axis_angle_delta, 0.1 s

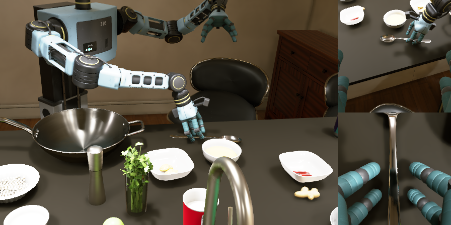R 625 6 24, 40 19 -90, 41 -91 -1, 32, tips 18 -24 131, 19 24 131, -19 24 131, -19 -24 131. L 523 308 324, 45 -70 -55, -87 -49 -8, 112, tips 19 66 131, 19 -66 131, -19 -66 131, -19 66 131. Camera 1180 -1054 671, -49 76 -43, 83 56 5

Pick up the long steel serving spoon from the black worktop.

right position: 0.6 0.4 -0.1; gripper: 3.2; thumb: 0.0 0.0 0.0; index: 0.0 0.0 0.0; middle: 0.0 0.0 0.0; ring: 0.0 0.0 0.0
left position: 0.0 0.0 0.0
